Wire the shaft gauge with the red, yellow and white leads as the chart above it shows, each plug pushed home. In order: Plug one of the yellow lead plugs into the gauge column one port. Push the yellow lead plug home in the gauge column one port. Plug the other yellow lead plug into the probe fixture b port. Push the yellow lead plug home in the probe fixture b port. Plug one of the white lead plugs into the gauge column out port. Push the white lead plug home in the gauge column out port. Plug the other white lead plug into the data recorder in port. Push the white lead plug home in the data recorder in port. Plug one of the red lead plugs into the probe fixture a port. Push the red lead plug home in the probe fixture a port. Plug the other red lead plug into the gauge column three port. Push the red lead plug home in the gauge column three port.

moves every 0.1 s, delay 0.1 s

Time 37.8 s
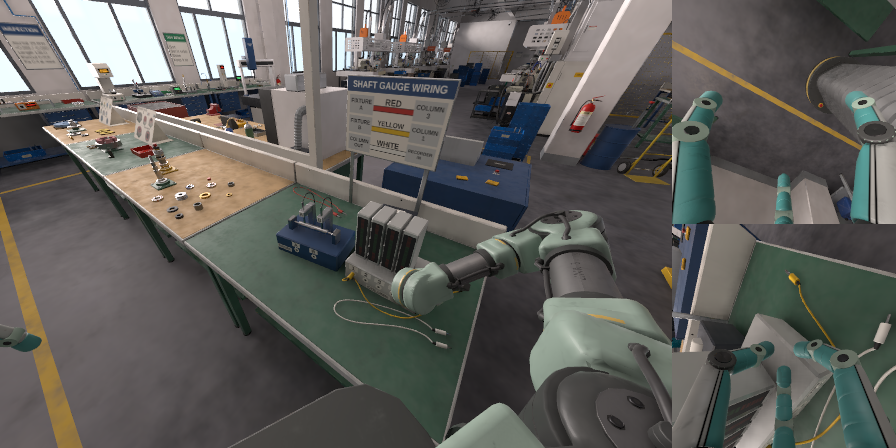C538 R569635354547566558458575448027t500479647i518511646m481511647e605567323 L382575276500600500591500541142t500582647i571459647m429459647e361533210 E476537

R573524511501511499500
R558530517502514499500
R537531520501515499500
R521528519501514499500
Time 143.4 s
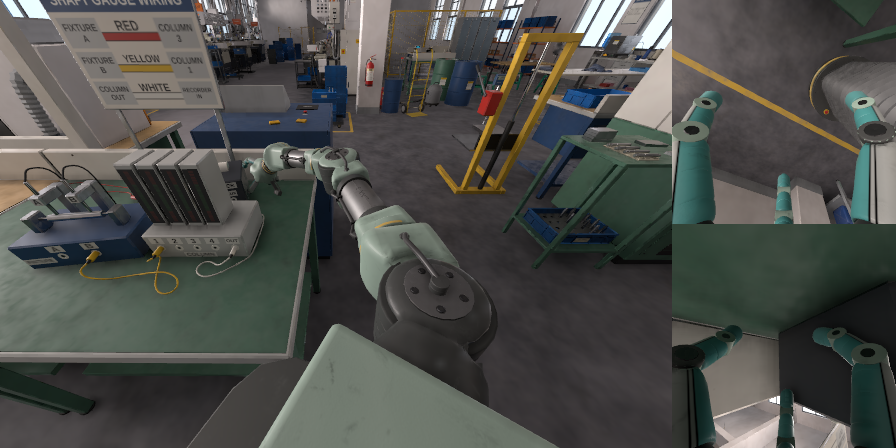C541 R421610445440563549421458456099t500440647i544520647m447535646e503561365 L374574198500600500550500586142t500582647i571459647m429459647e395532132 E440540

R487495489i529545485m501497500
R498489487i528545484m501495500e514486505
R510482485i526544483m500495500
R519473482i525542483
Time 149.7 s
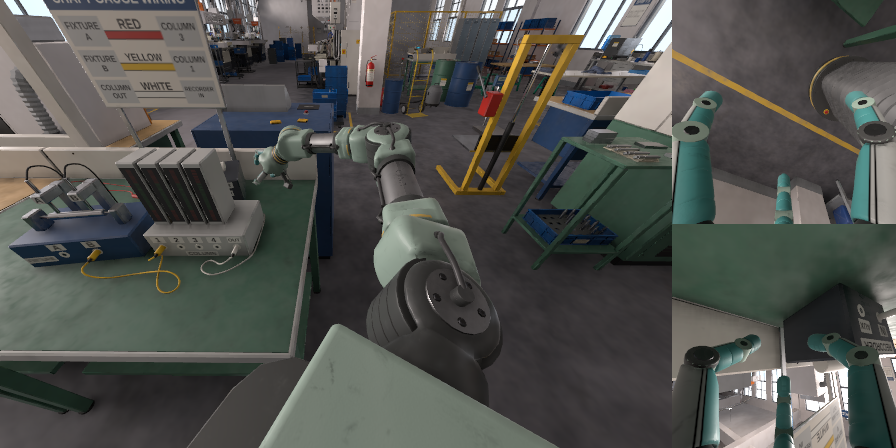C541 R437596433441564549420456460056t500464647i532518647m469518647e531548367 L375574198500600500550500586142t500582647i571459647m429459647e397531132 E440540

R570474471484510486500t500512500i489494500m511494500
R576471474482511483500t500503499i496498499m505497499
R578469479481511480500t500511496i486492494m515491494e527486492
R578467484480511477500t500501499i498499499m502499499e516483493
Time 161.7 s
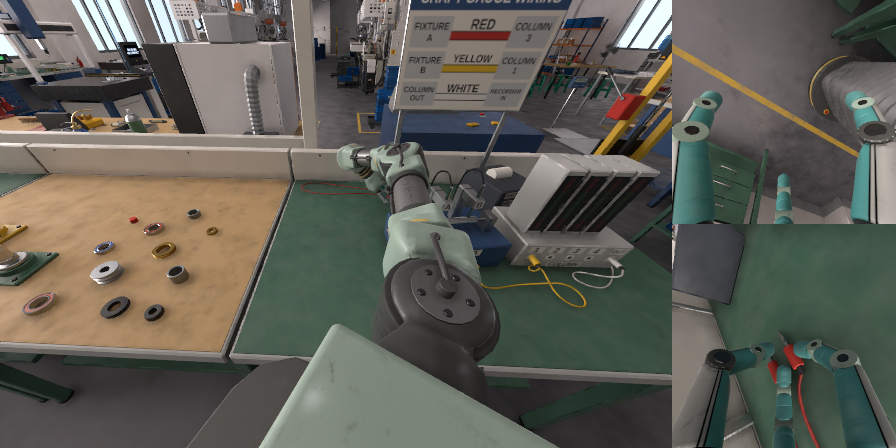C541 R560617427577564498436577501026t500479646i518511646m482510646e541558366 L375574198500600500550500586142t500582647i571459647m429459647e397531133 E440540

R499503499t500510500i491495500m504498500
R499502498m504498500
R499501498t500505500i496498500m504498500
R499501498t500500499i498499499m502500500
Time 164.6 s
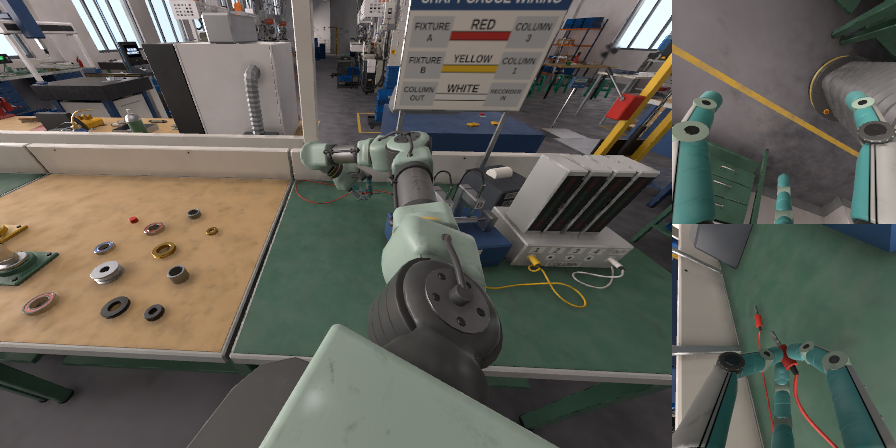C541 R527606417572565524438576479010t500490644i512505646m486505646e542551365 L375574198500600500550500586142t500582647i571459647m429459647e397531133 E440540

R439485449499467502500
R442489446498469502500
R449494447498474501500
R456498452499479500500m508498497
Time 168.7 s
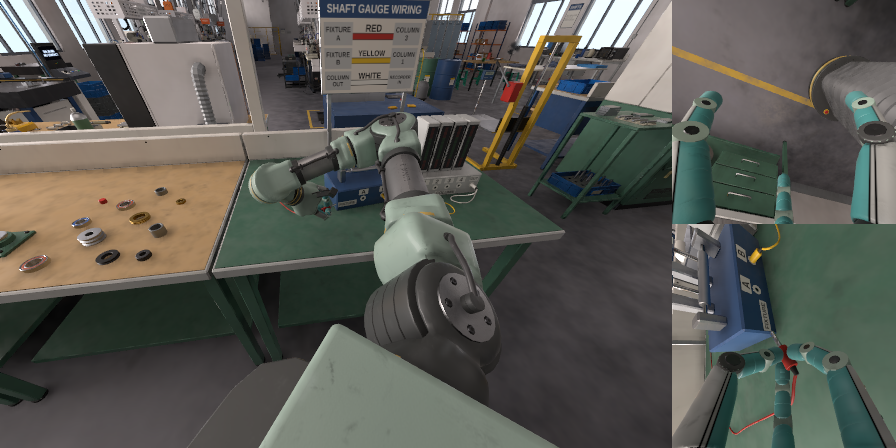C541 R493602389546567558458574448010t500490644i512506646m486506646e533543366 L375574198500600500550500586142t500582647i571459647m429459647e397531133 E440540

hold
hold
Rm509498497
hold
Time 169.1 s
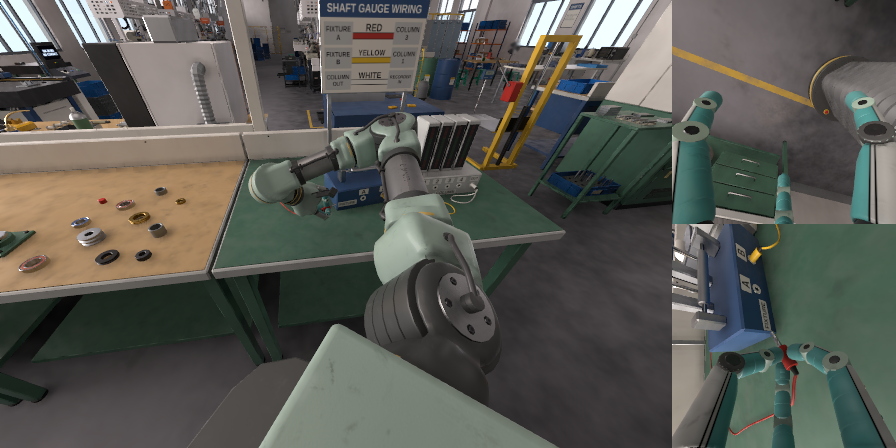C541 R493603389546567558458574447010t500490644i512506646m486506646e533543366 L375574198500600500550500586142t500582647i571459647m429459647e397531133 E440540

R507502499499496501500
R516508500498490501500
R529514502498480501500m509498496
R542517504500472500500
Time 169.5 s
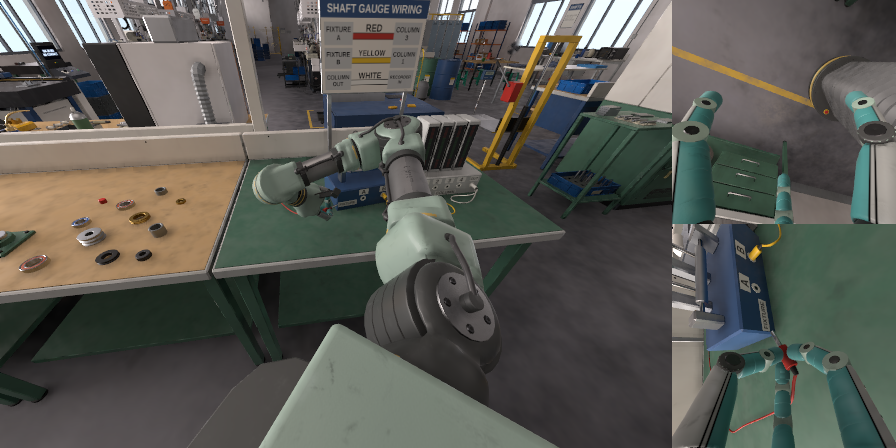C541 R495604389543568559460573445010t500490644i512506646m486506646e535544366 L375574198500600500550500586142t500582647i571459647m429459647e397531133 E440540

R549517507503466500500
R552516511506464499500
R550514515508463499500t500502499i492497496m509497496
R546512518509463499500e600531436
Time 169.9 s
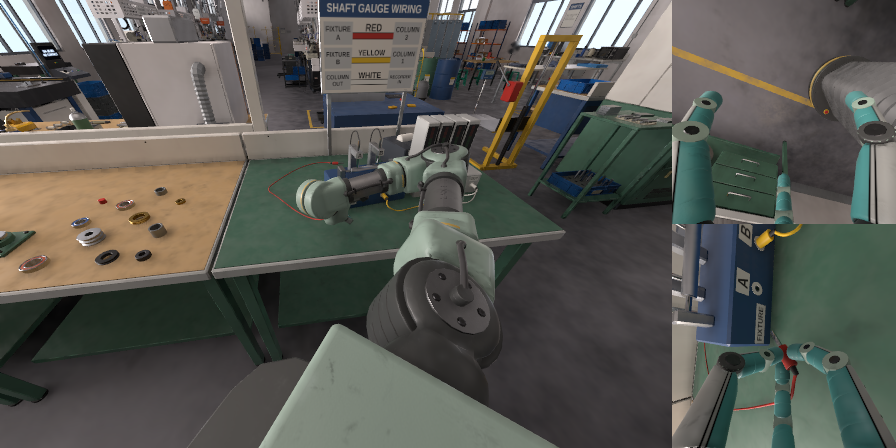C541 R508610392522567571480574436010t500490644i512506646m486506646e560556360 L375574198500600500550500586142t500582647i571459647m429459647e397531133 E440540

R544508519509462499500
R542504520507463500500
R541499520505464500500
R539494520502466500500
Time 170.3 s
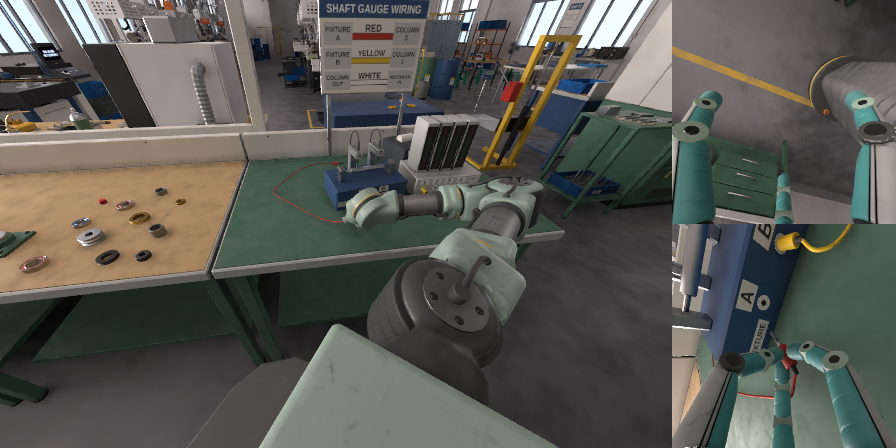C541 R519614397498563578501578437009t500491644i513505646m486506646e589565340 L375574198500600500550500586142t500582647i571459647m429459647e397531133 E440540

R534491518500470499500e536483451
R526491516498476499500e521478470
R517492513498483499500e510478486
hold
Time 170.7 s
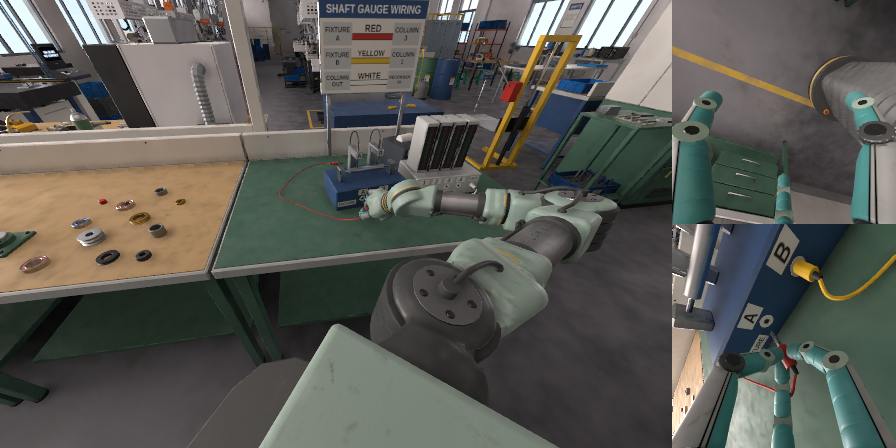C541 R529612403472563572523577441009t500491644i513505646m486506646e602562323 L375574198500600500550500586142t500582647i571459647m429459647e396531133 E440540

R504497504499495500500
hold
hold
R501498499
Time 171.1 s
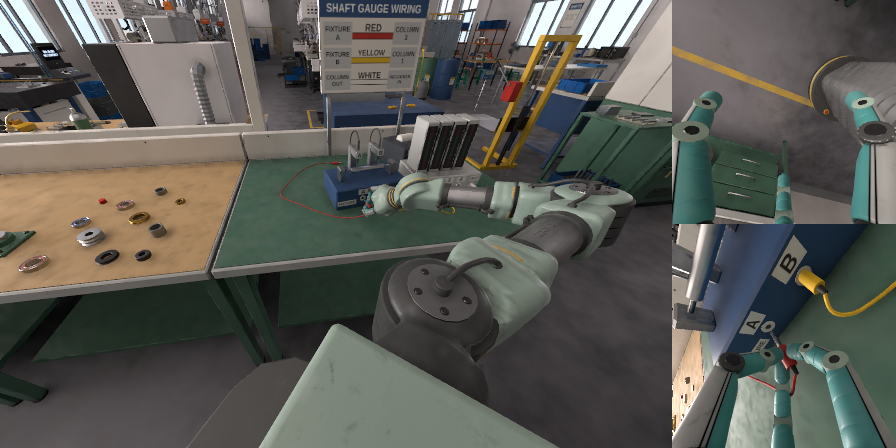C541 R531611405468564570527577442009t500491644i513505646m486506646e604558321 L375574198500600500550500586142t500582647i571459647m429459647e396531133 E440540

hold
hold
R501498499
R501497499501500500500
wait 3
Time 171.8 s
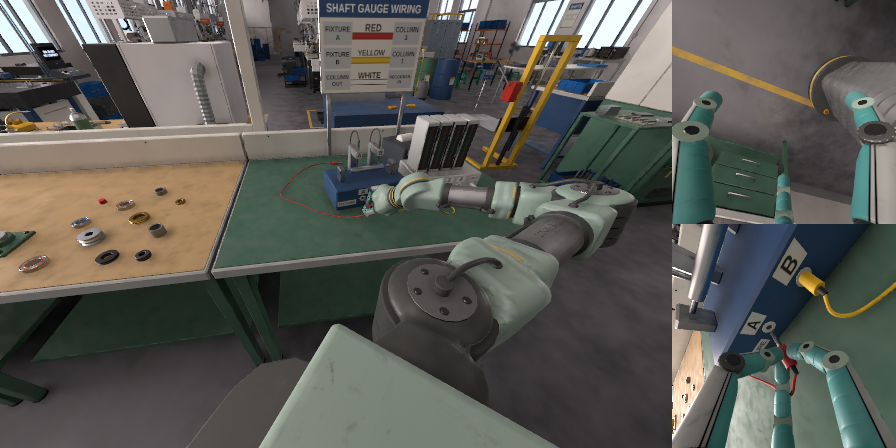C541 R531611405468564570527577442009t500491644i513505646m486506646e604558321 L375574198500600500550500586142t500582647i571459647m429459647e396531133 E440540

hold
R500499501499500500500
R499499503
R498499505
R498499505
R498500505
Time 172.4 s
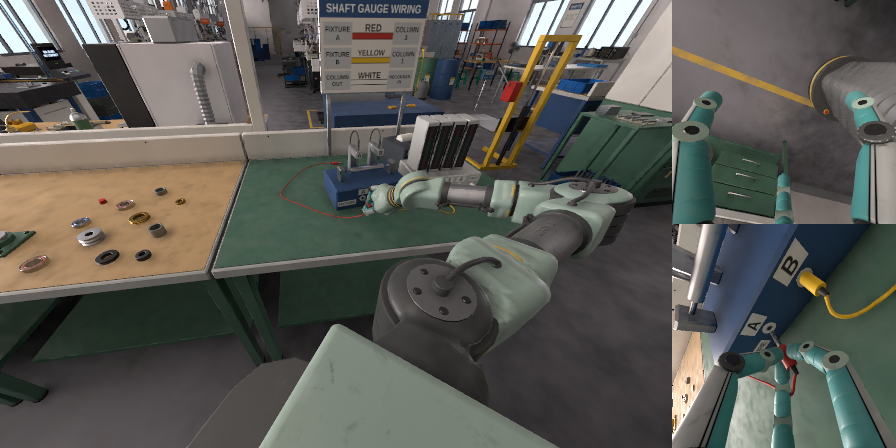C541 R531611406468564569527576441009t500491644i513505646m486506646e603557322 L375574198500600500550500586142t500582647i571459647m429459647e396531133 E440540

R497500505
R497500507
R497499509
R497499509
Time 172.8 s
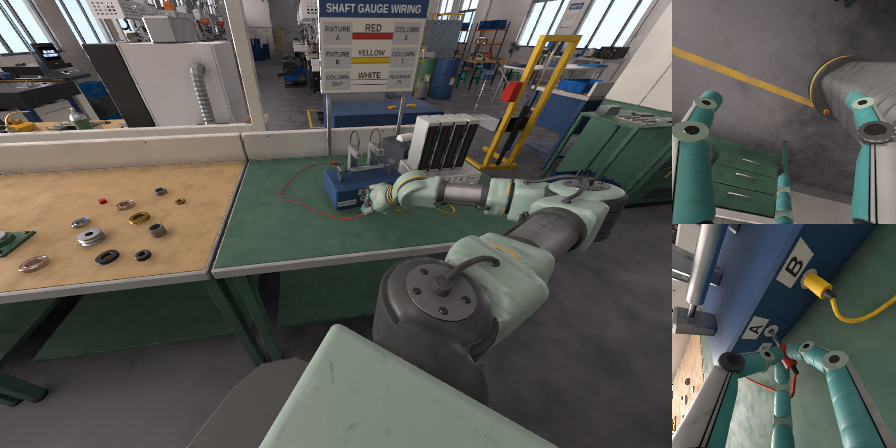C541 R530611408468564569527576441009t500491644i513505646m486506646e602557324 L375574198500600500550500586142t500582647i571459647m429459647e396531133 E440540

R498498508
hold
Rt500501500
R500499501
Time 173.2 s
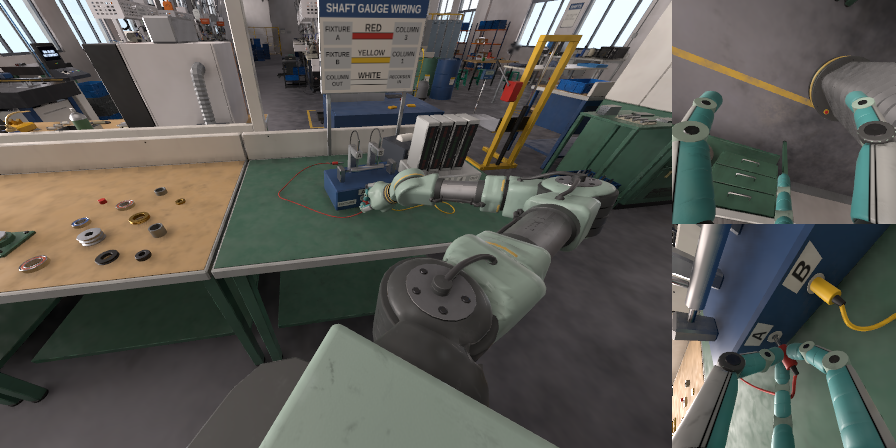C541 R529611410468565569527576441009t500491644i513505646m486506646e601557326 L375574198500600500550500586142t500582647i571459647m429459647e396531133 E440540

hold
Ri492497496
hold
R500499500500499500500i494498498m506498498
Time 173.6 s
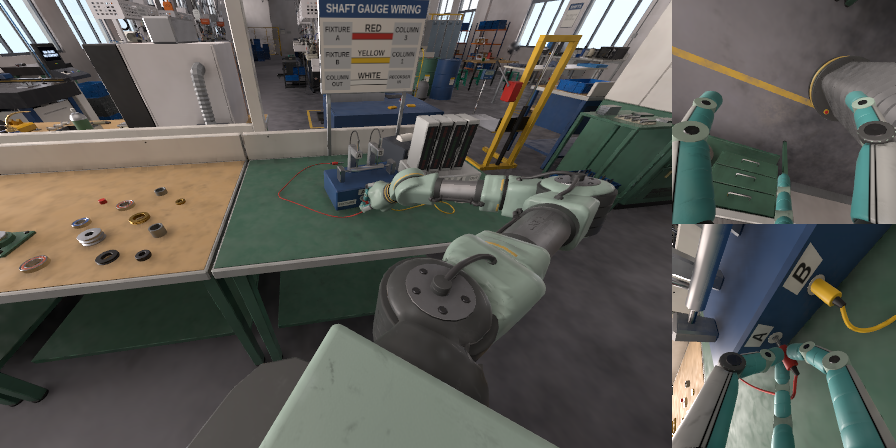C541 R529611411468565569527576441009t500491644i512505646m486506646e601557326 L375574198500600500550500586142t500582647i571459647m429459647e396531133 E440540

Ri498499499m502499499 L501499499
Rt500499500i501500500m499500500
R500499500500500500500t500497500i502501500m498501500
Rt500496500i503502500m497502500
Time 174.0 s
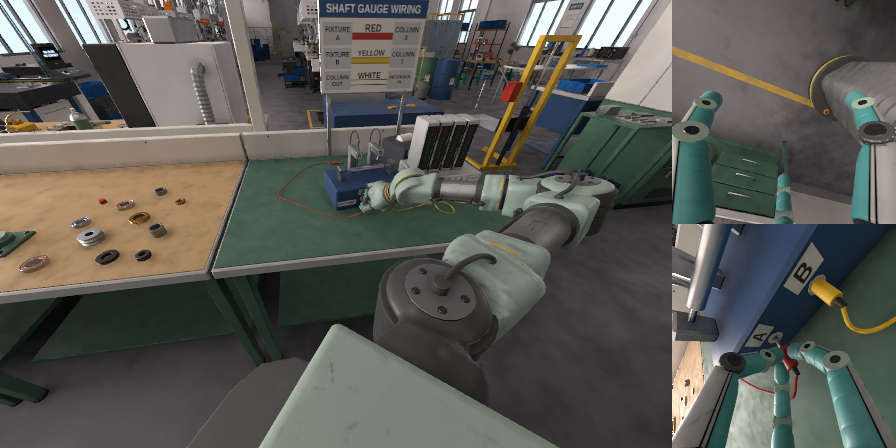C541 R529611411467565569528576442010t500491644i513506646m485506646e601556326 L375574198500600500550500586142t500582647i571459647m429459647e396531133 E440540

hold
Rt500497501m499501500
Rt500496501i501501500m501501500
R501499498501501500500t500495502i500502500m501502500
R502502496505504502500
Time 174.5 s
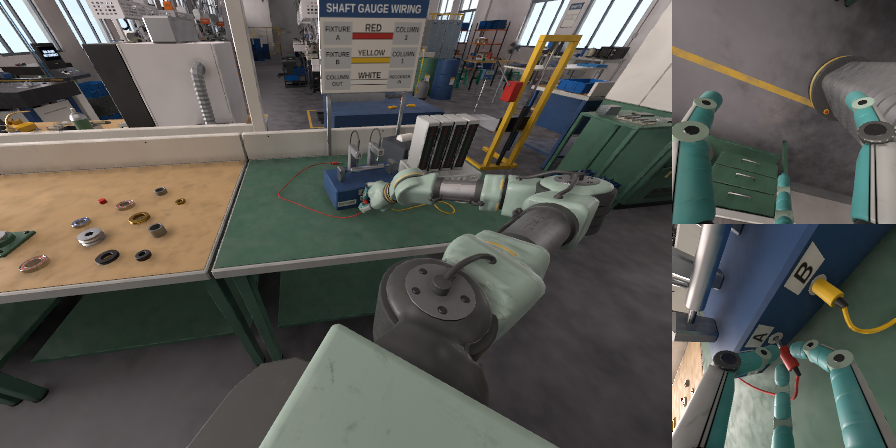C541 R529612411468565569527576441018t500486645i516507646m483507646e601556326 L375574198500600500550500586142t500582647i571459647m429459647e396531133 E440540

R502504494510508504500t500497501e505533489
R502506493513511506500t500498501e504547486
R501506492514512506500e503548486
R500504494511509505500e500538490
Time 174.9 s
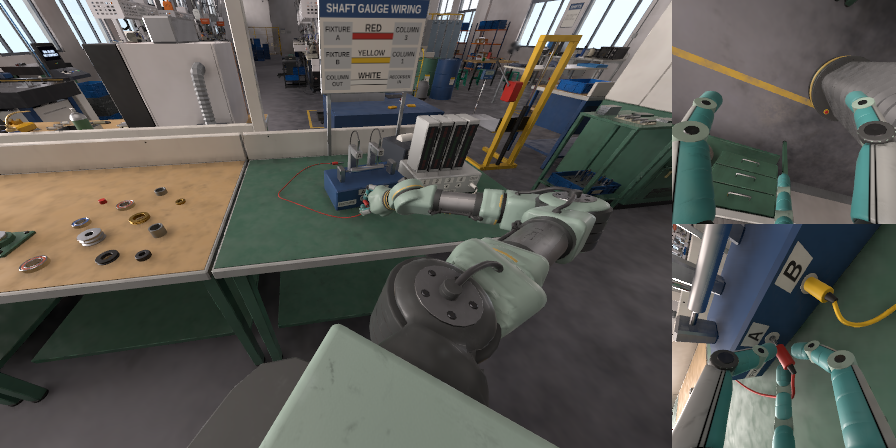C541 R529613410470559575522581445021t500482646i516509646m484509646e602563324 L375574198500600500550500586142t500582647i571459647m429459647e396531133 E440540

Rt500504500i497499500m503499500
R499499498t500505500i497498501m504499501
R500498499t500505500m504498501
Rt500499500i496498500m504498500
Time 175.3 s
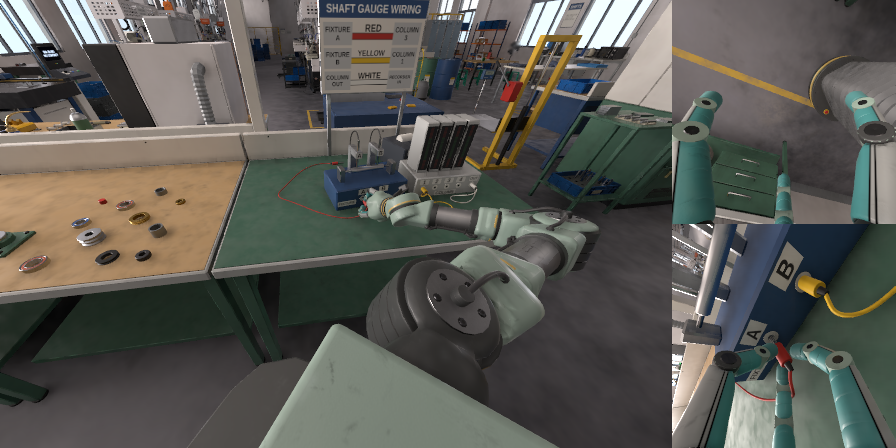C541 R529614409474550583515587452017t500484647i514508647m486508647e602573321 L375574198500600500550500586142t500582647i571459647m429459647e396531133 E440540

Rt500502499i498499499m502499499
Rt500509496i491495495m510494495
R501498500t500511496i490494494m511494494
Rt500511496i489494494m511494494
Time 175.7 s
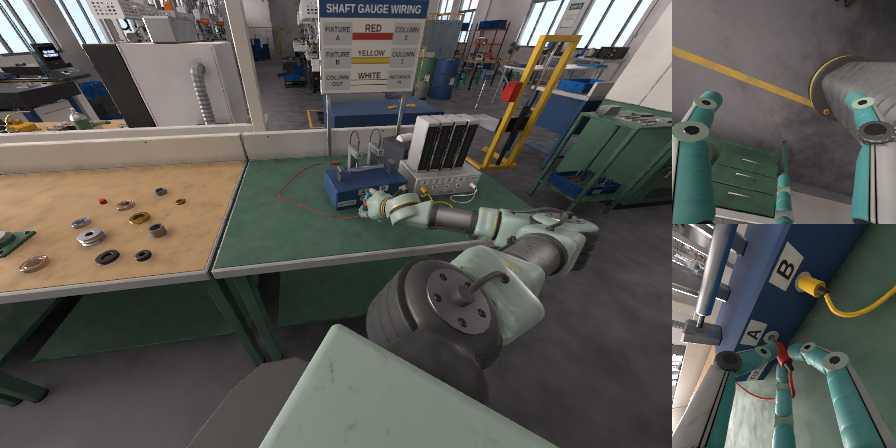C541 R529614409474550583514587452013t500485647i512507646m488507647e602573321 L375574198500600500550500586142t500582647i571459647m429459647e396531133 E440540

Rt500510495i489494494m512493493
R500498500t500511495i488493493m513492492
R500498502t500512494i487492492
R498498506i486492492m515491491
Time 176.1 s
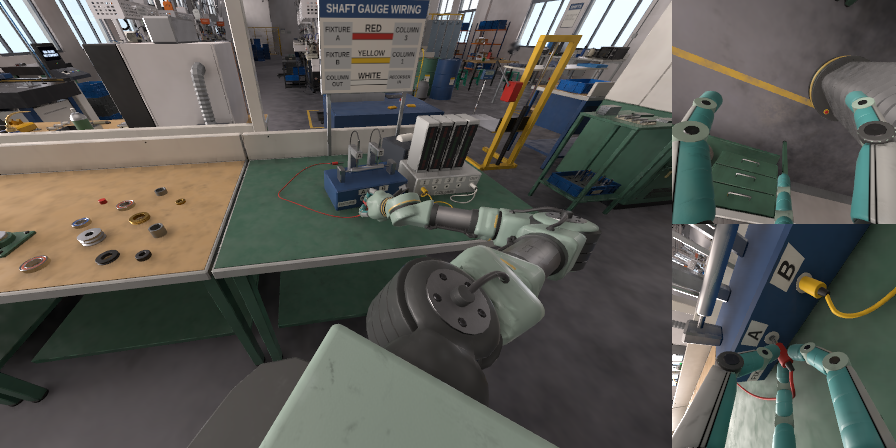C541 R529613409474550583514587452012t500486646i512507646m488507647e602573321 L375574198500600500550500586142t500582647i571459647m429459647e396531133 E440540

R497499511t500513494i485491491
R495499516t500513493i484490490m516490489
R494500519t500514493i483490489m517489489
R494500518t500514492i482489488m518488488
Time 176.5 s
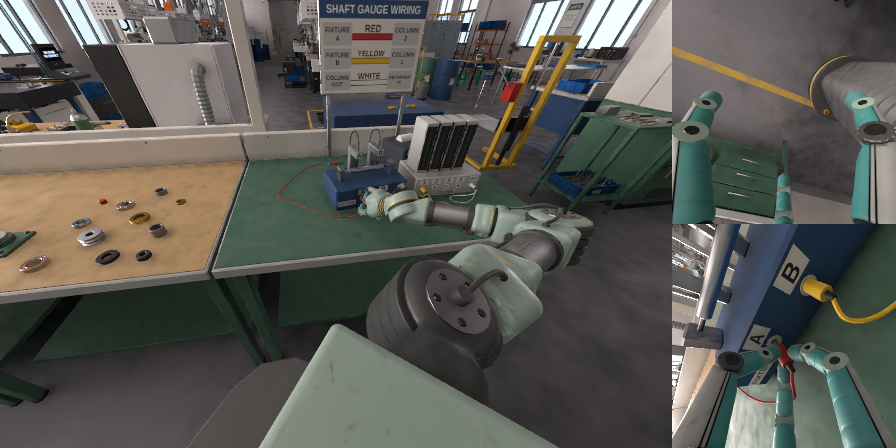C541 R528613412474550583515587452011t500488646i512507646m489508646e601572324 L375574198500600500550500586142t500582647i571459647m429459647e396531134 E440540

R495500518t500514493i481488488m519487488
R496502515t500514493i480487487m520486487
Rt500515492i479487486m521486486
R500502503t500516492i478486485m522485485
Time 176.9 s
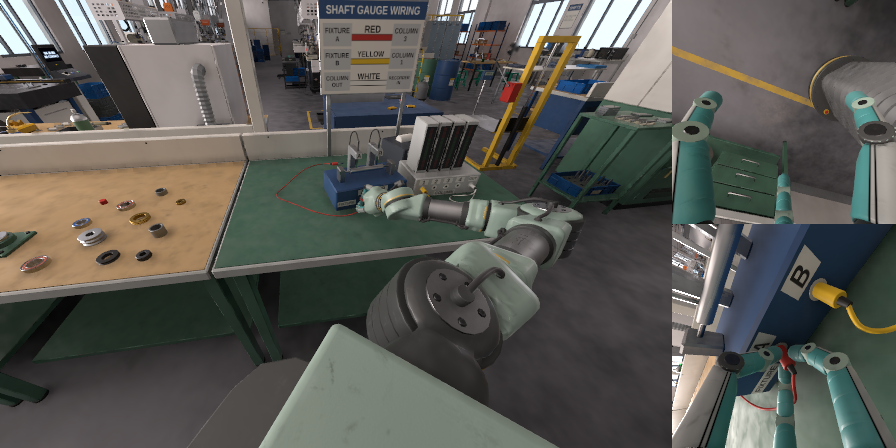C541 R527613415474550583514587452010t500489645i511508646m489509646e599571328 L375574198500600500550500586142t500582647i571459647m429459647e396531134 E440540

R501502498t500515492e501504497
R502501496t500509495i484490490m516488490e503503495
R502501495t500499499i497497497m503496497e502505495
R502500495t500491501i505503500m494501500
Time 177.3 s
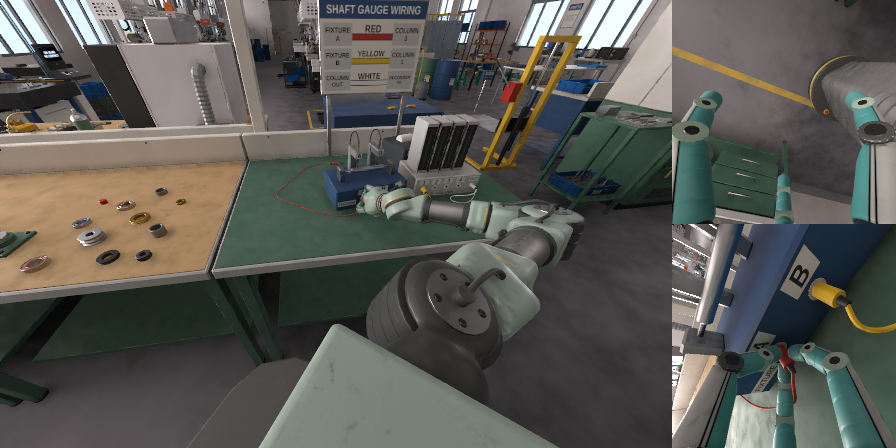C541 R527613415474550583514587452010t500489645i512507646m489509646e599572326 L375574198500600500550500586142t500582647i571459647m429459647e396531134 E440540

R501498496t500491502i507504501m493503501
R501493496t500492502i507505501m493504501
R501487497t500496501i504503501m494503501
R502481495t500499500i501501500m498501500
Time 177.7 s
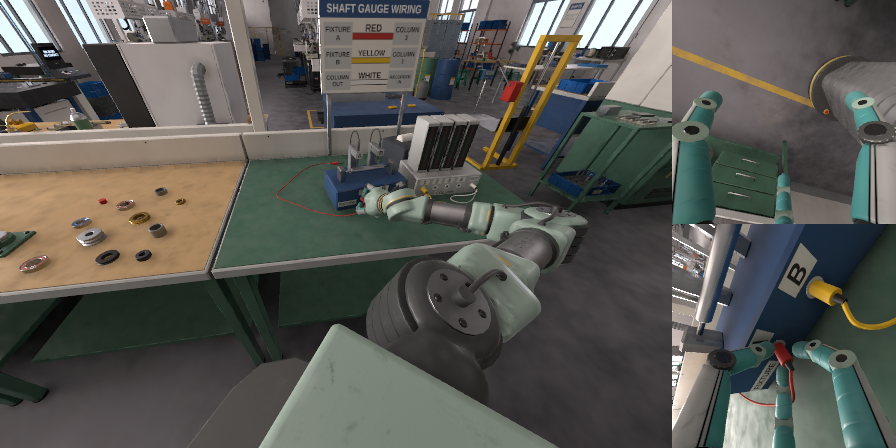C541 R528613413474550583514587452026t500478647i518510646m482510647e600572325 L375574198500600500550500586142t500582647i571459647m429459647e396531133 E440540

R503477491499500499500t500501500
R505473484496500498500m501500500
R508472476493500497500e510476490
R510474470490500497500e510473488
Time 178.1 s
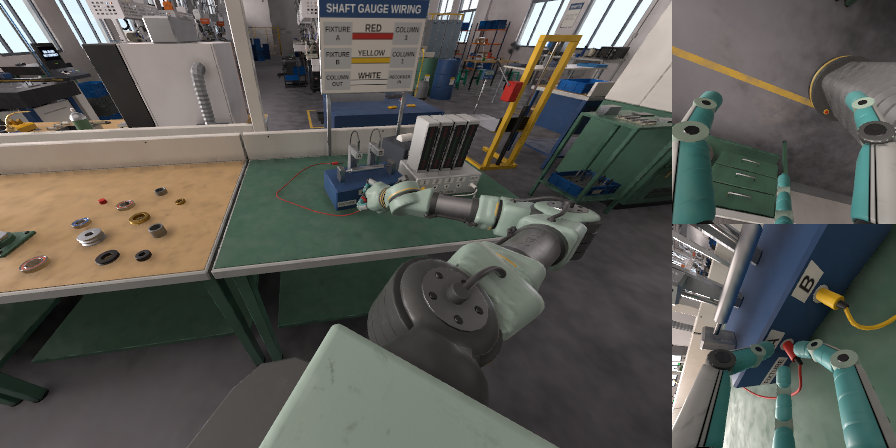C541 R528608411474551582515586451028t500479647i519511646m481511647e601568324 L375574198500600500550500586142t500582647i571459647m429459647e396531133 E440540

R511478466488500496500e510472487
R509484471489500497500e507476490
R506489478491500497500e506481493
R503494487
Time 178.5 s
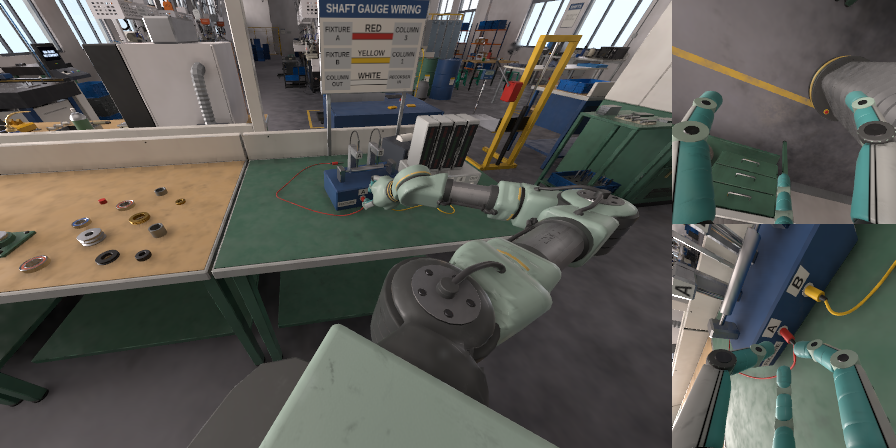C541 R532601401477562575518579441027t500479647i519511646m481511647e604560320 L375574198500600500550500586142t500582647i571459647m429459647e396531133 E440540

hold
hold
hold
hold
R493499496500505500500
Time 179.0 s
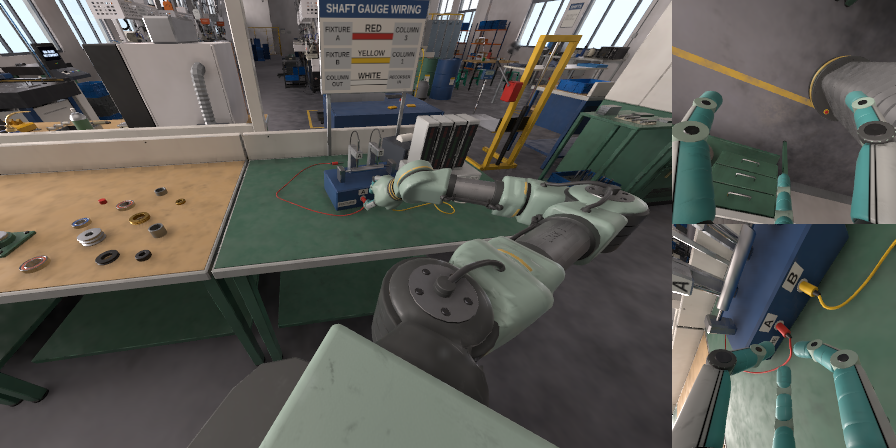C541 R532600399478564573519576438027t500479647i519511646m481511647e605558319 L375574198500600500550500586142t500582647i571459647m429459647e396531133 E440540

R484499492500511500500
R471499488501519500500
R462499486502526500500
R455498485503530500500
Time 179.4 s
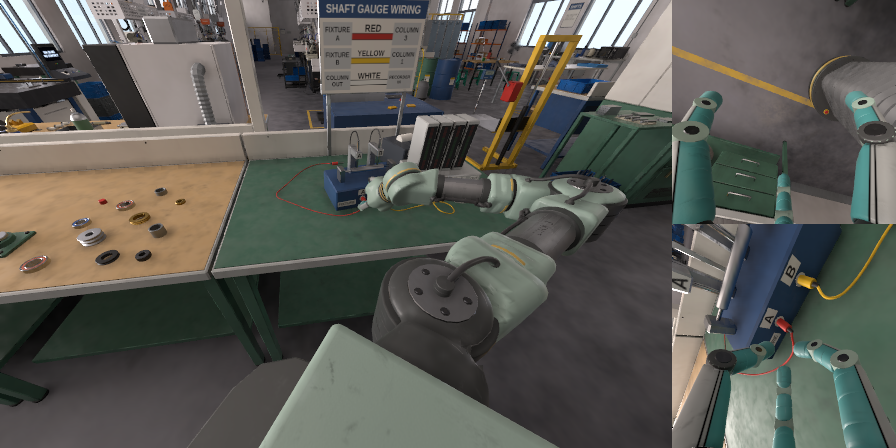C541 R527600397486565575512576436027t500479647i519511646m481511647e602557324 L375574198500600500550500586142t500582647i571459647m429459647e396531133 E440540

R452498486503532500500
R452497488504532500500
R453497490504531500500
R458497493503527499500
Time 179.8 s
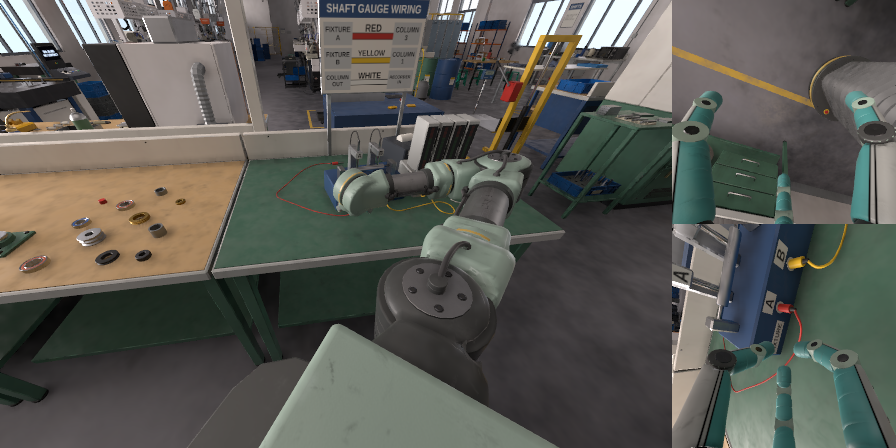C541 R516601394508563577494577437027t500479647i519511646m481511647e582555347 L375574198500600500550500586142t500582647i571459647m429459647e396531133 E440540

R464498495502521499500
R471499497502517499500e439501526 Le499500502
R474500497501514500500e447491519 Le499501501
R476499498502514500500e448477516 Le499501501
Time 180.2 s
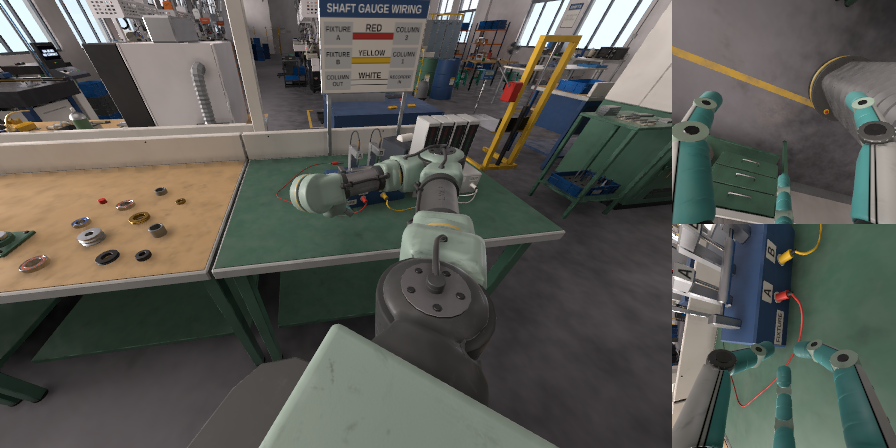C541 R506600392528561574479579442027t500479647i519511646m481511647e558558361 L375574198500600500550500586142t500582647i571459647m429459647e397531133 E440540

R474498499502516500500e442467514
R472497501502519499500e435462511
R474497501502518499500e439464507
R478497501502516499500e446472503
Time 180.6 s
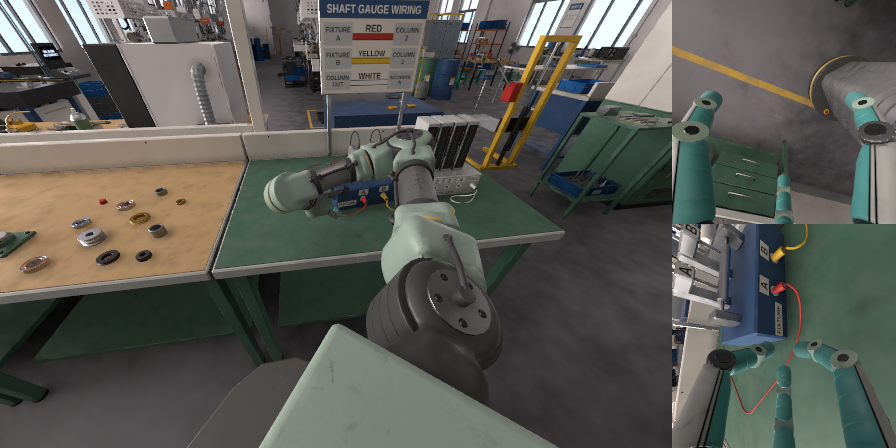C541 R497601392541560569469580448027t500479647i519511646m481511647e542551366 L375575198500600500550500586142t500582647i571459647m429459647e397532133 E440540

R486497500
hold
hold
R501499499500501500500
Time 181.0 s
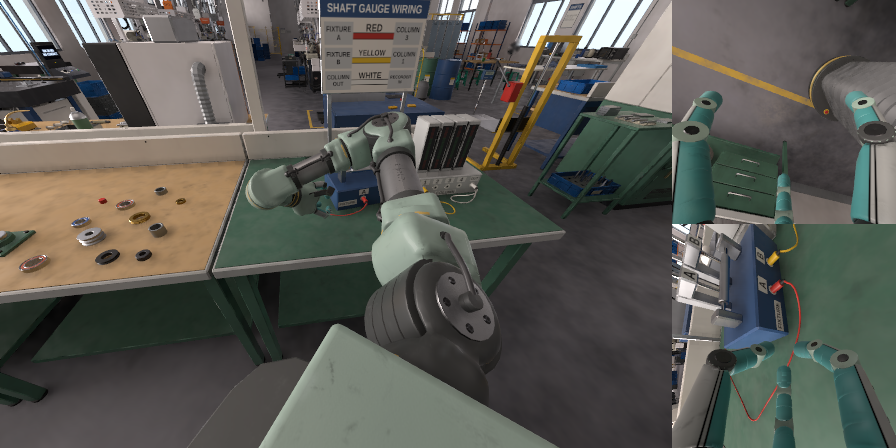C541 R493600392549559565465581453027t500479647i519511646m481511647e530543366 L375574198500600500550500586142t500582647i571459647m429459647e397531133 E440540

hold
hold
hold
B504496503
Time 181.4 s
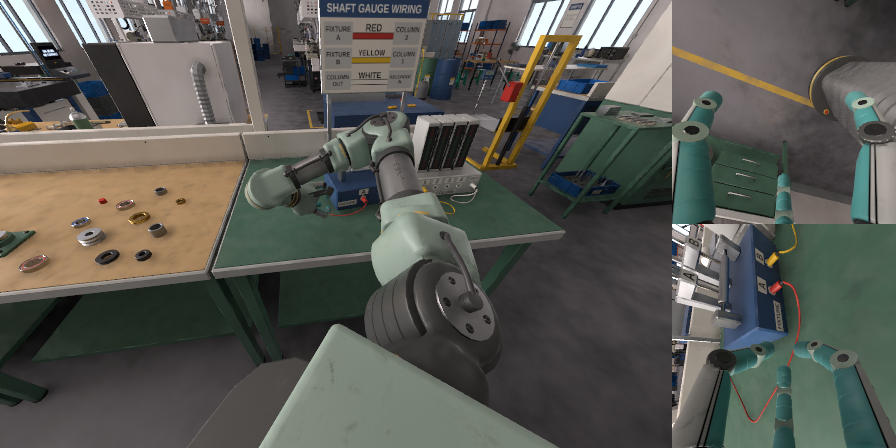C541 R492600392549559564464581453027t500479647i519511646m481511647e529543366 L375574198500600500550500586142t500582647i571459647m429459647e397531133 E440540

B512488509
B522478517
R499502504 B530469523
B538462528
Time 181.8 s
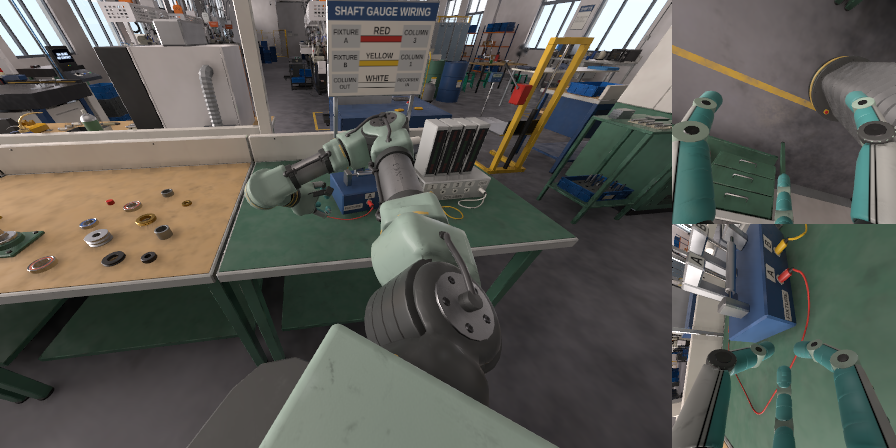C541 R492599393549558565464581454027t500479647i519511646m481511647e528543369 L375574199500600501550499586142t500582647i571459647m429459647e396532135 E440540

B544456532
B548452535
B550450537
B551450537
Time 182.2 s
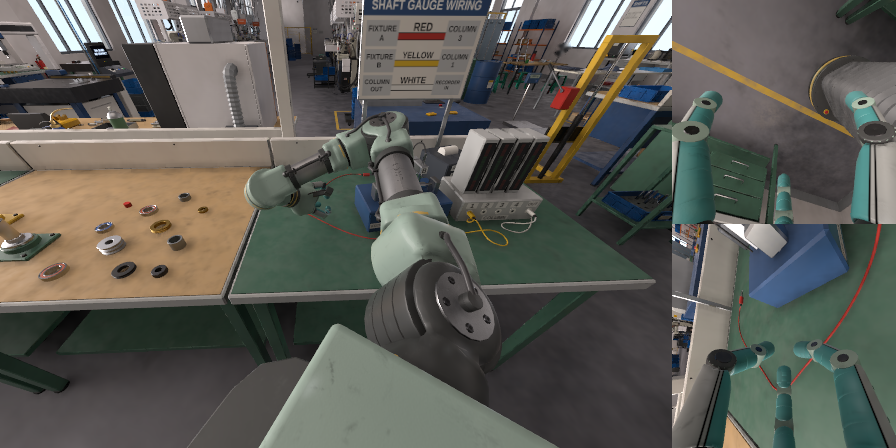C541 R492600392549559564464581453027t500479647i519511646m481511647e528543366 L375574198500600500550500586142t500582647i571459647m429459647e397531133 E440540

B549452536
B545455534
B540460530
B533467525
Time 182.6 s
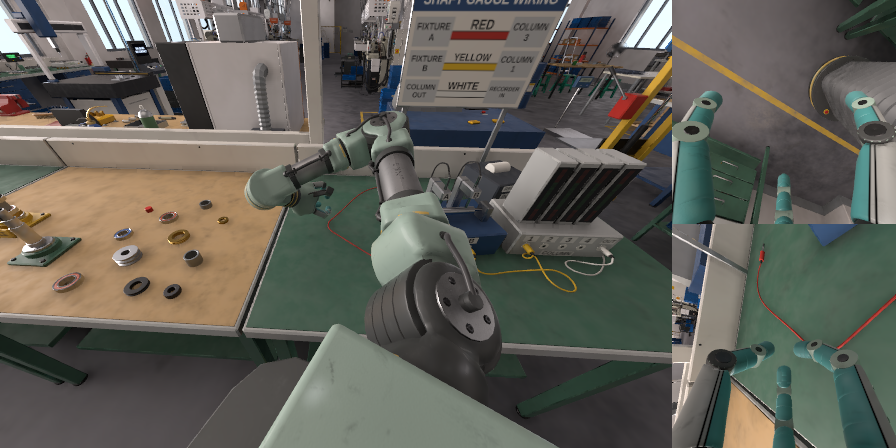C541 R492601391549559564464581453027t500479647i519511646m481511647e529542365 L375574198500600500550500586142t500582647i571459647m429459647e397531132 E440540

B525475518
B516484512
hold
hold
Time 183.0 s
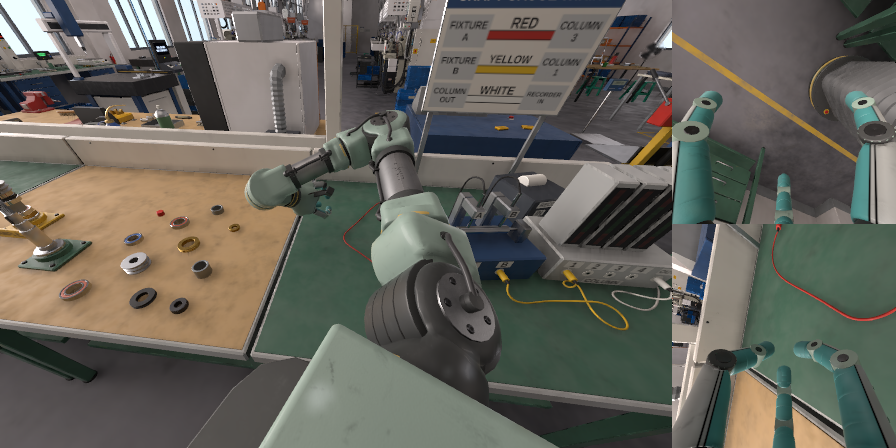C541 R493601391549559564464581453027t500479647i519511646m481511647e530542364 L376574197500600500550500586142t500582647i571459647m429459647e398531130 E440540

hold
hold
hold
hold
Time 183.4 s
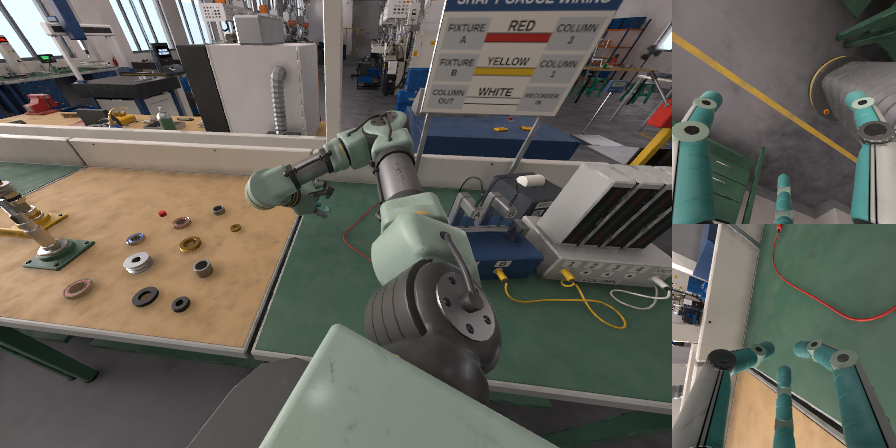C541 R492600392549559565464581454027t500479647i519511646m481511647e529542367 L376574198500600500550500586142t500582647i571459647m429459647e397532133 E440540

hold
hold
hold
R510504508498502502500
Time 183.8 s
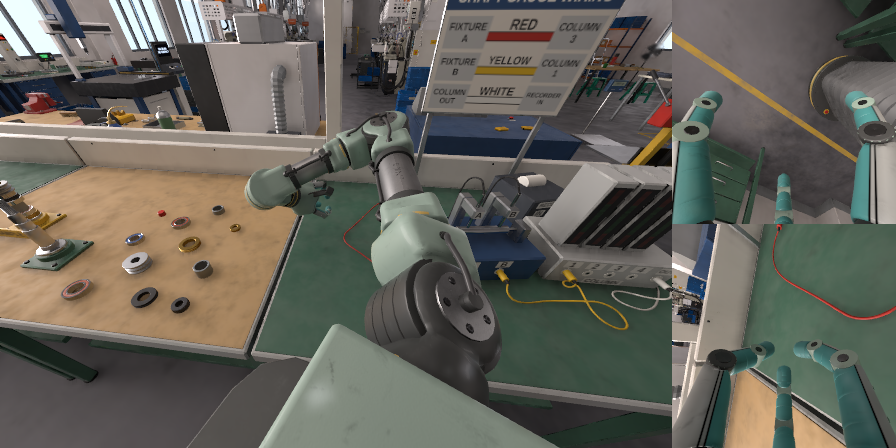C541 R492600392549559564464581453027t500479647i519511646m481511647e529542366 L375574198500600500550500586142t500582647i571459647m429459647e397531133 E440540

R520512519495504504500
R537521534492508506500
R551526544490511508500
R562526550491514509500
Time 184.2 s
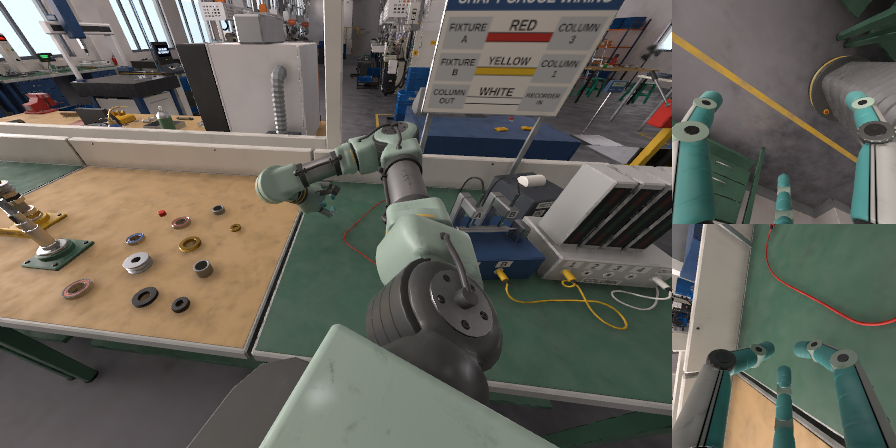C541 R498604397550564559459577451027t500479647i519511646m481511647e535547367 L375574198500600500550500586142t500582647i571459647m429459647e397531133 E440540

R569522550493517508500
R574513546498522504500
R578504540501526500500
R580497535503531496500
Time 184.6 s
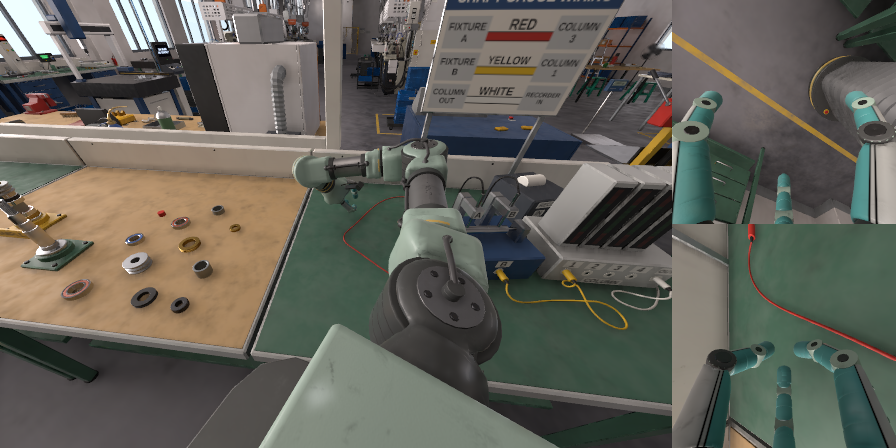C541 R518612412555571544445570455027t500479647i519511646m481511647e550555364 L375574198500600500550500586142t500582647i571459647m429459647e397531132 E440540

R581494532504534495500
R582493532503535496500
R581494532502534498500
R576492528501529499500
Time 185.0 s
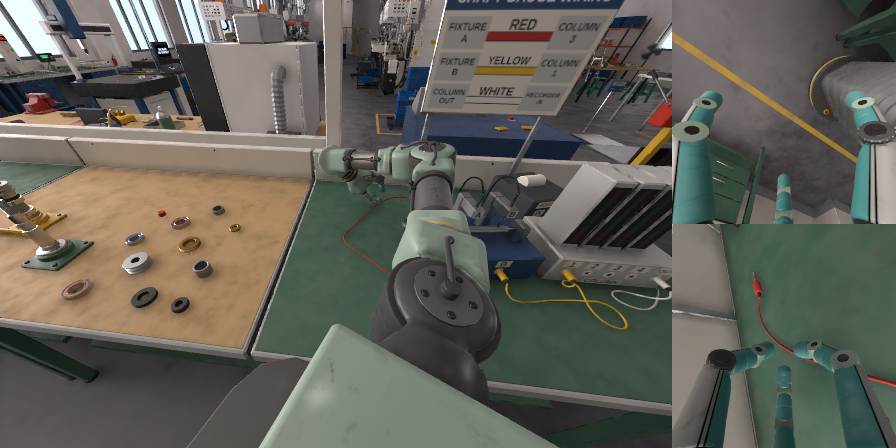C541 R543610421570568524436574478027t500479647i519511646m481511647e554556362 L375574198500600500550500586142t500582647i571459647m429459647e397531133 E440540

R568491522501523498500
R555490515501517497500
R542491509501511496500
R526493504
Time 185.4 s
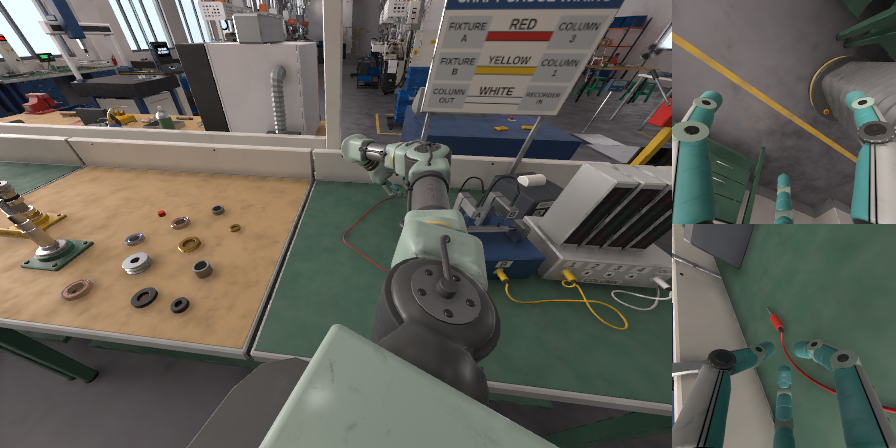C541 R563609428575566506434575494027t500479647i519511646m481511647e552557363 L375574198500600500550500586142t500582647i571459647m429459647e397531132 E440540

R514495501501503498500
hold
hold
hold
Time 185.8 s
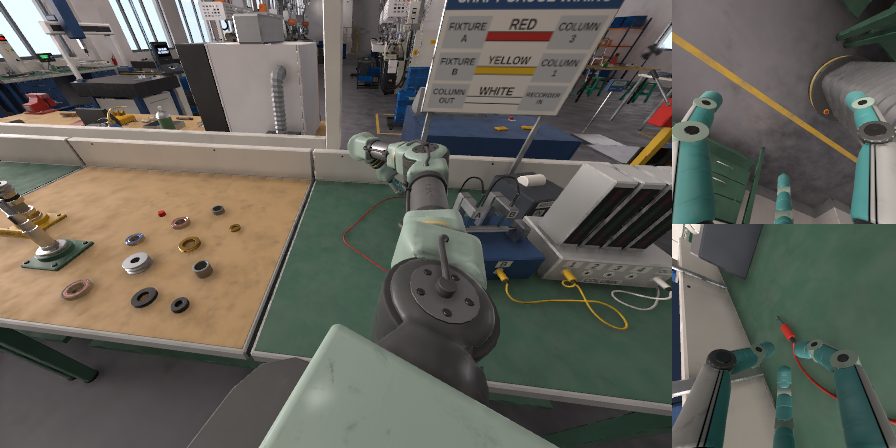C541 R568607429576565504435576497027t500479647i519511646m481511647e551557363 L375574198500600500550500586142t500582647i571459647m429459647e397531133 E440540

hold
R499499499
R499499500499500499500
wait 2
R500498499500500500500
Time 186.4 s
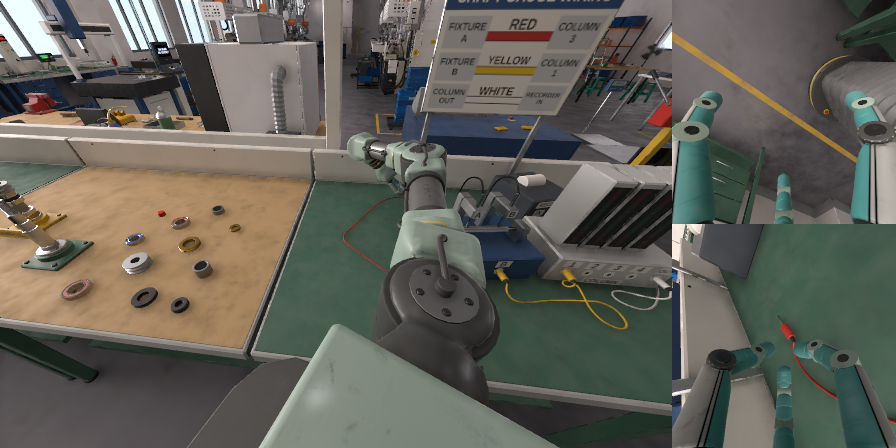C541 R568608429577564503436577497027t500479647i519511646m481511647e550557363 L375574198500600500550500586142t500582647i571459647m429459647e397531133 E440540

hold
hold
hold
hold
R500498498
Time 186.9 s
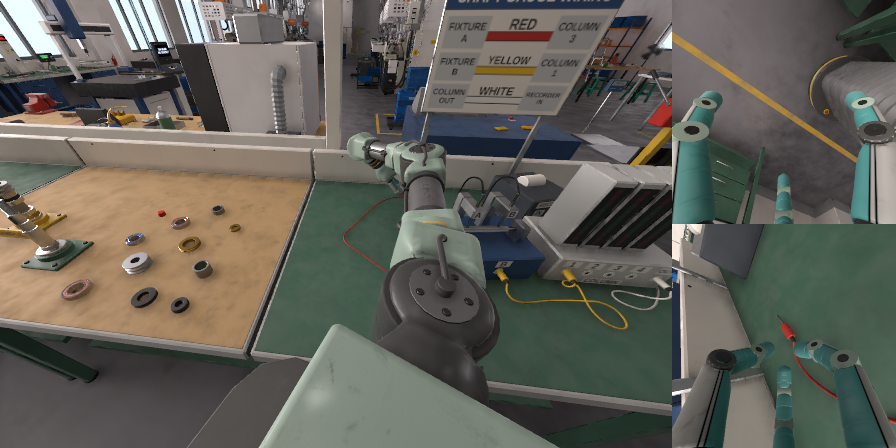C541 R568608429577564503436577497027t500479647i519511646m481511647e550557363 L375574198500600500550500586142t500582647i571459647m429459647e397531133 E440540

hold
R500497498
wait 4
R507501498
R514503498
